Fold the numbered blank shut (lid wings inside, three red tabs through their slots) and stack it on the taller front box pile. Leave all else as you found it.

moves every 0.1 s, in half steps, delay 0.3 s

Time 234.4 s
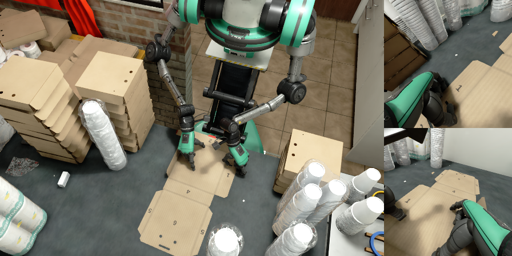C557 R505795404540590484464499407076t517483621i515606623m507544574r490540566l478539559e460741512 L542798391477597491425489566024t516480606i516426607m506456574r490460566l478461560e606748459

hold
Ri499485503
hold
Ri499485504
hold
Li500502500
Rt493511502
hold
L494504498
L486504502502502501500
L482504504
hold
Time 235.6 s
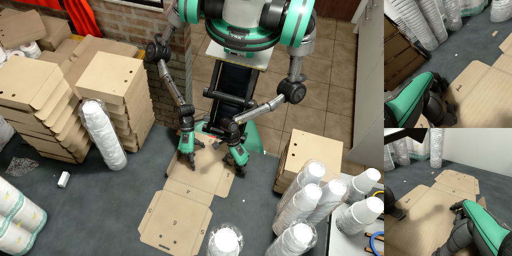C557 R505795404540590484464499407076t517483621i516606624m507544574r490540566l478539559e460741512 L542798391477597491425489566024t516480606i516426608m506456574r490460566l478461560e605748459

L487504501i501507499
Li501508499
L487502501i501509498
L487500501i501510498
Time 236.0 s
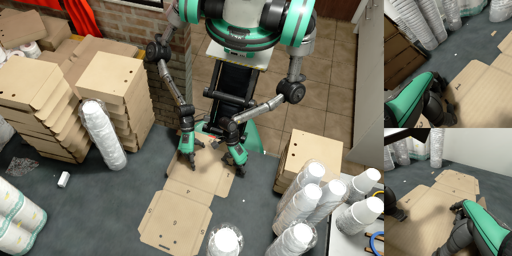C557 R505795404540590484464499407076t517484621i515606624m507544574r490540566l478539559e460741512 L541797392478597491425489566026t516480606i516422608m506456575r490460566l478461560e605748459

L487498501i502511498
L487494501i502512497
L487492501i502514497
L487492501i502515496
L487492501
L484492501i502516495
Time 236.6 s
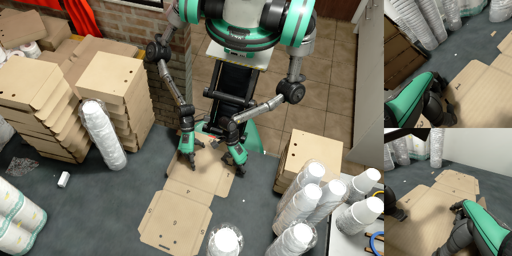C557 R505795404540590484464499407076t517483621i515606624m507544574r490540566l478539559e460741512 L541796392477597491425489566027t516480606i516421609m506456574r490460566l478461560e604748459

L484494501i503516495
L483494503502504501500i503517494
L483492503
L480490503i503517494
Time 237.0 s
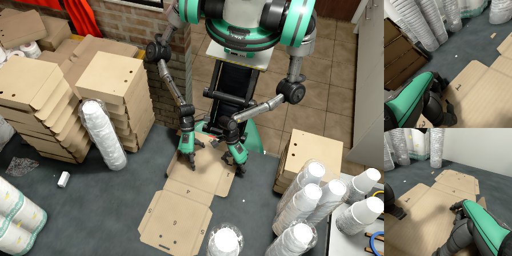C557 R505795404540590484464499407076t517483621i515606624m507544574r490540566l478539559e460741512 L541795392478597491425489565026t516480606i516422609m506456575r490460566l478461560e604748459

L476488505i503517494
L475488507
L481494506i502514497
Rt494512502 L498504499i501509500
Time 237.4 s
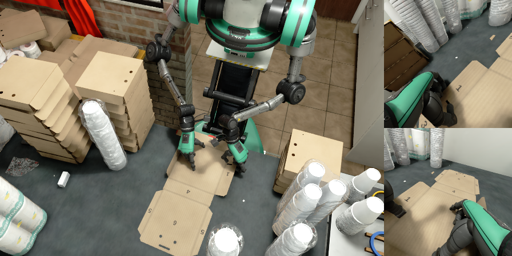C557 R505795404540590484464499407076t517483621i515606624m507544574r490540566l478539559e460741512 L541792392478597491425489566024t516480606i516425606m506456575r490460566l478461560e604748458

Rt494512503 L515514493i500504502
L523530492503500502500i499499503
L518540493504500505500i499496505
Ri497486503 L507542498504500505500i498495505
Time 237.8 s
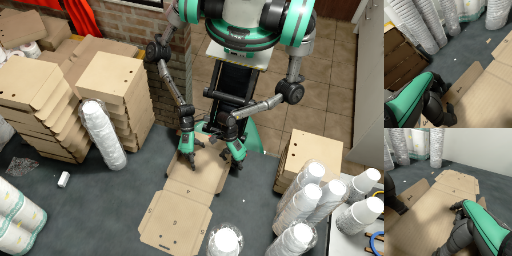C557 R505795404540590484464499407076t517484621i516606624m507544574r490540566l478539559e460741512 L539789392477597491426488566018t516480606i519438602m506456574r490460566l478461560e604748458

Rt493512502 L497536500504502505500i499495504
L494522498i499497502
Rt493511502i498486503 L495508496500500503500i499498501
Rt494510502 Li500499500e504498495
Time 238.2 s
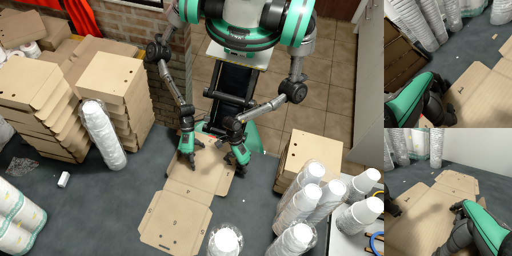C557 R505795404540590483464499407076t517483621i515605624m507544574r490540566l478539559e460741512 L543796391474596493426485566022t516480606i517430608m506456574r490460566l478461560e607749460

L498504496502500501500i500499500
Rt494509501
Li500499500
hold
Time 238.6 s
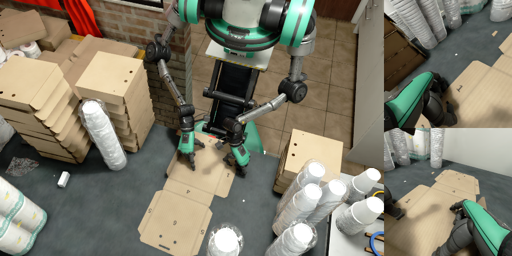C557 R505795404540590484464499407076t517484621i515605624m507544574r490540566l478539559e460741512 L542797391472596493427483566023t516480606i516427608m506456574r490460566l478461560e608748460

L498504496i500498500
L494504498
Rt494509502 L490504500
L487504501
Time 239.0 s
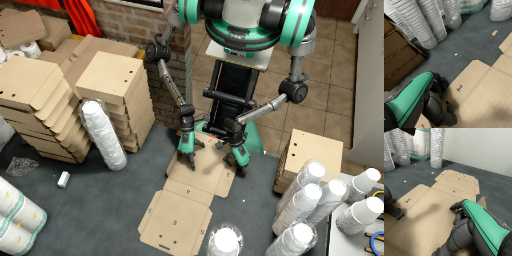C557 R505795404540590484464499407076t517484621i515606624m507544574r490540566l478539559e460741512 L542797391472596494427483566023t516480606i516427608m506456574r490460566l478461560e608748460

L487504501i500501500
L487504501
Rt495511502 L487504501
L501502496500500500500i501505500
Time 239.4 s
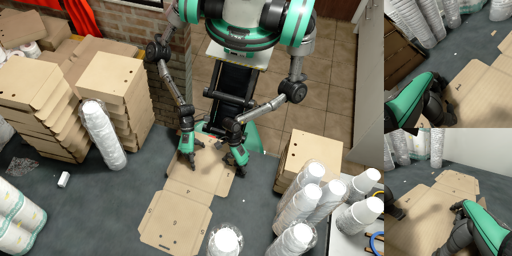C557 R505795404540590483464499407076t517483621i515605624m507544574r490540566l478539559e460741512 L541797392472596493427483566025t516480606i516423608m506456574r490460566l478461560e606748460

Li501507499
Li501507499
hold
Li501505499
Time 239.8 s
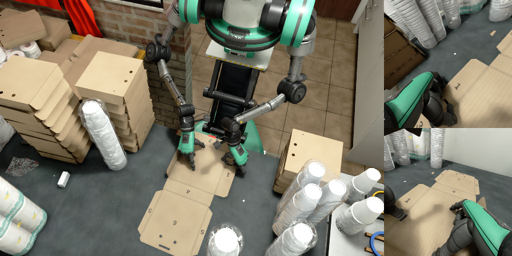C557 R505795404540590484464499407076t517483621i515605624m507544574r490540566l478539559e460741512 L541797391472596493426484566025t516480606i516423608m506456574r490460566l478461560e606749460

Li501505499
Li501505499
hold
L502506494
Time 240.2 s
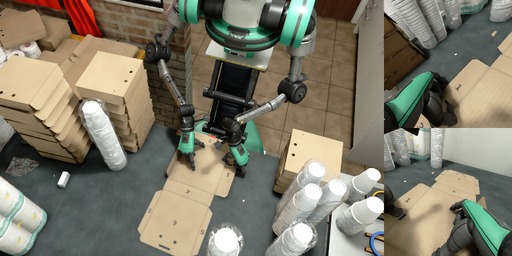C557 R505795404540590484464499407076t517483621i515606624m507544574r490540566l478539559e460741512 L542797391472596493426484566024t516480606i516425607m506456574r490460566l478461560e606749460

L506506492501502498500i500502500
Rt494511502 L508508493500502493500
L505506494497500490500i499500500
L501504496498500493500i499498500
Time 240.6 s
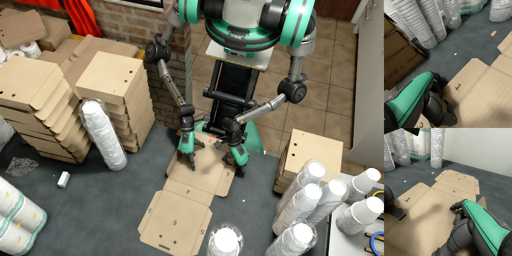C557 R505795404540590484464499407076t517483621i515606624m507544574r490540566l478539559e460741512 L542797391472596493427484566023t516480606i517428607m506456574r490460566l478461560e607748460

L501504496i499497501
hold
Rt494512503 Li499498501
Li499497500
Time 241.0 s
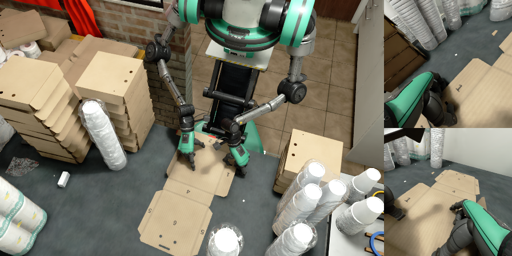C557 R505795404540590484464499407076t517483621i515606624m507544574r490540566l478539559e460741512 L543798391477597492426488567023t516480606i517428607m506456574r490460566l478461560e606748459

hold
Ri499486503 L500508497i499497501
Rt494513503 L500512497
L500502497
Ri498486503 Lt500500501
Rt493512502
